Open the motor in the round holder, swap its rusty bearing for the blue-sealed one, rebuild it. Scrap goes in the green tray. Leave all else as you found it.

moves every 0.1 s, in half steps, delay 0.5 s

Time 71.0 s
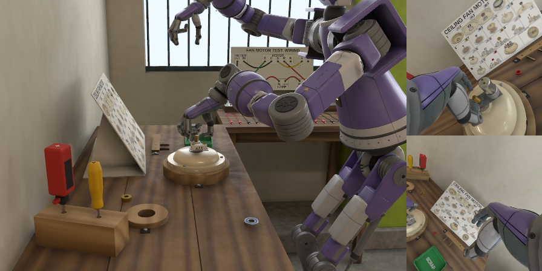C516 R484525635500600500406500467062t515508625i524586626m506585625r490540566e551510694 L494597564497600499599503514021t516478606i517428607m506457574r490460566e555562501

Lt501495500i500504500
L500498500
Li501504500
Li500504500
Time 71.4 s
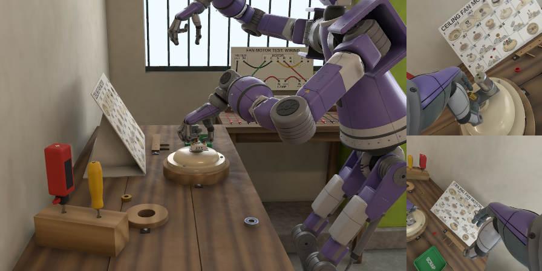C516 R484525635500600500406500467062t515508625i524586626m506585625r490540566e551510694 L494599564497600499599503514021t516478606i517428607m506457574r490460566e556562501

Lt500499500i500504500
Lt500499500i500504500
Lt500498500i500505500
Lt500497500
Li500505500
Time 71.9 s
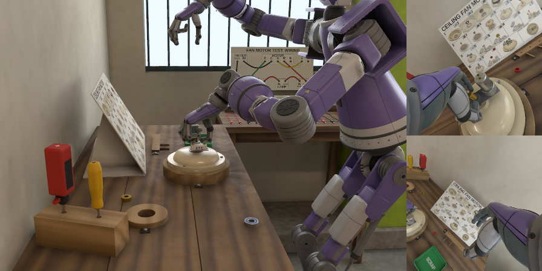C516 R484525635500600500406500467062t515508625i524586626m506585625r490540566e551510694 L494599564497600499599503514013t517473606i517433607m506457574r490460566e555562501

Lt501500500i500501500
Lt501498498i501503498m500500498r500500498
Lt501496498i501503498m500500497r500500497
Lt500495498i501505498m500500497
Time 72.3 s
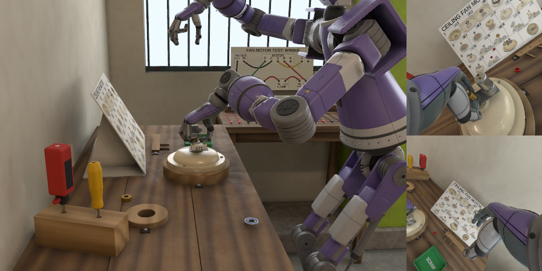C516 R484525635500600500406500467062t515508625i524586626m506585625r490540566e551510694 L494599564497600499599503514010t517471606i518437608m506457574r490460566e555562501

Lm500500497r500500497
Lm500500497r500500497
Lm500500497
Lm500500497r500500497
L498500499
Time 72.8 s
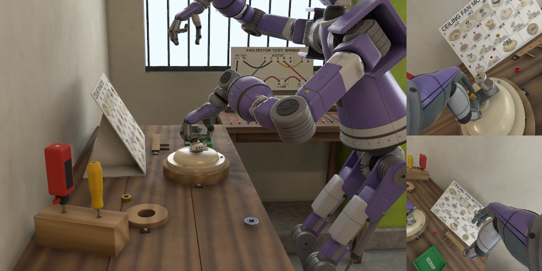C516 R484525635500600500406500467062t515508625i524586626m506585625r490540566e551510694 L494599564497600499599503514009t518471606i518437608m506457572r490460564e555562501

L498498499m500500497r500499498
L500496500
L500494500
L500490500t499497498m500499499r500499499
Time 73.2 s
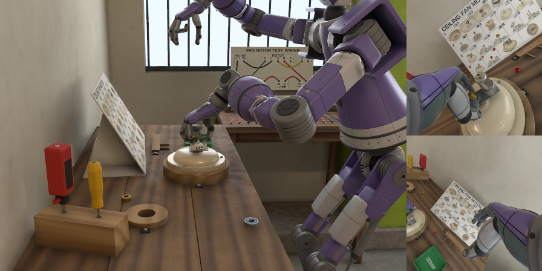C516 R484525635500600500406500467062t515508625i524586626m506585625r490540566e551510694 L494599564497600499599503514009t518471607i518437608m506456569r490460561e555562501

L500488500
L500486500
L500490500
hold
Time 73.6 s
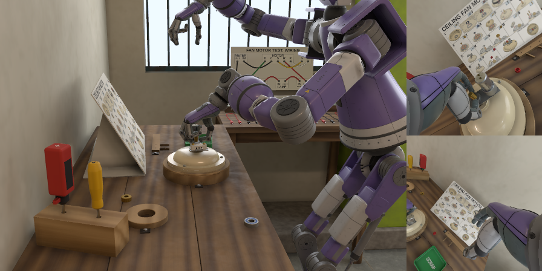C516 R484525635500600500406500467062t515508625i524586626m506585625r490540566e551510694 L494598564497600499599503514009t518471607i518437608m506456566r490459559e555562501

hold
hold
L500476500e490484497
L499452494500502500500
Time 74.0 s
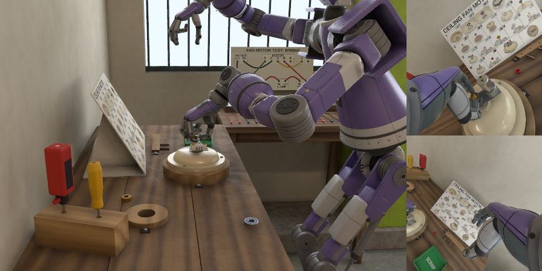C516 R484525635500600500406500467062t515508625i524586626m506585625r490540566e551510694 L494596564497600499599503514010t518471607i518437608m506456565r490458558e555561501

L497446468500506500500
L499460436500512500500
L498476410500516500500
L498490398500518500500
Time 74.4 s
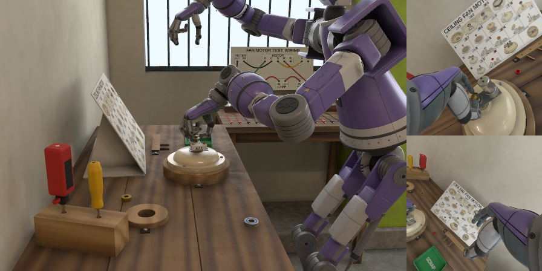C516 R484525635500600500406500467062t515508625i524586626m506585625r490540566e551510694 L494592564497600499599504514010t518471607i518437608m506456565r490458558e554560501

L496496394500520500500e568460416
R500500500 L496498391500520500500e570454423
L496498391501518498500
L497502392501518498500
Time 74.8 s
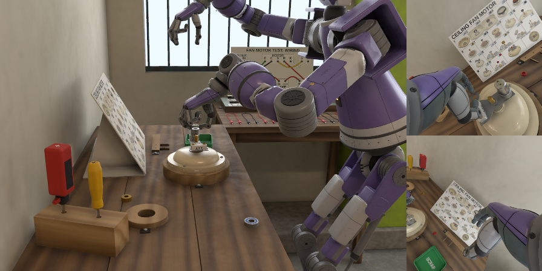C516 R484525635500600500406500467062t515508625i524586626m506585625r490540566e551510694 L494585553496600499600504506010t517471607i518437608m506456565r490458558e558554490

L497500392500520500500
L496500391500520500500
L496500394500518500500
L496502391500520500500
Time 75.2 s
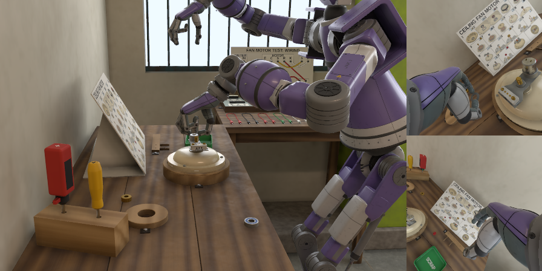C516 R484525635500600500406500467062t515508625i524586626m506585625r490540566e552510694 L493585530497600500600503492009t517471607i518437608m506456565r490458558e572546474

L498512395500520500500
L496528401502518501500
L497554412500516500500
L499574429500512500500
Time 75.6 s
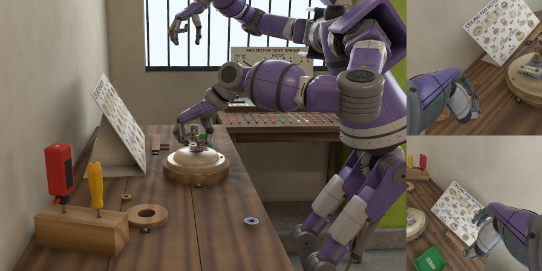C516 R484525635500600500406500467062t515508625i524586626m506585625r490540566e552510694 L493585508497600500598503479009t517471607i518437608m506456565r490458558e584538466

L499588439499510502500
L498592443499510502500
L497590448497510500500e477538520
L498590453498510499500e470540525
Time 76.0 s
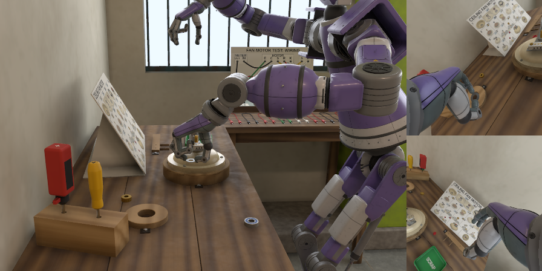C516 R484525635500600500406500467062t515508625i524586626m506585625r490540566e552510694 L492590487497600502594504466009t517471607i518437608m506455565r490458558e588536464

L499576472
L501560488
L500542497
L500530500
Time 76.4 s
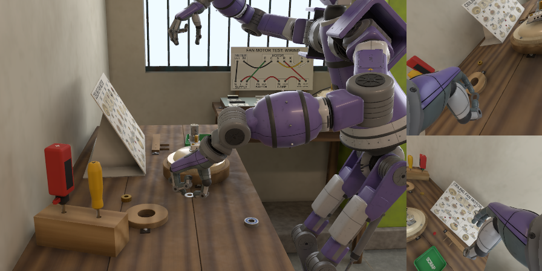C516 R484525635500600500406500467062t515508625i524586626m506585625r490540566e552510694 L492609475497600502591504459009t517471607i518437608m506455565r490458558e586544468

L500516500
hold
L500500500
hold
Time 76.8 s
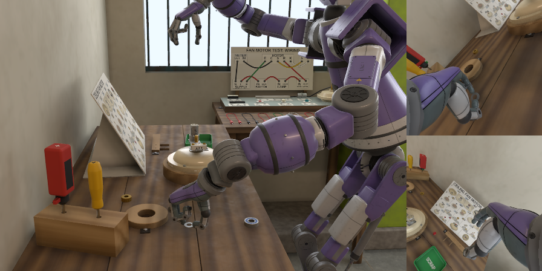C516 R484525635500600500406500467062t515508625i524586626m506585625r490540566e551510694 L492623471497600502590503457009t517471607i518437608m506456565r490458558e581550472

Lt500498499i501504498
Lt500499499i500502499
Lt500501500i500499500
Lt500502500i500498500
Lt500503500i500497500
Lt499505500i499494500m500501503r500501502
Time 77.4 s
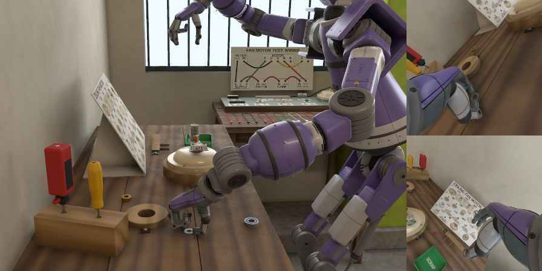C516 R484525635500600500406500467062t515508625i524586626m506585625r490540566e551510694 L492624471497600501590503457010t517471607i518437608m506456565r490458558e581552473

Lm500501505r500501505
Lm500501507r500501506
Li500499499m500500506r500501505
Lm500500504r500501504
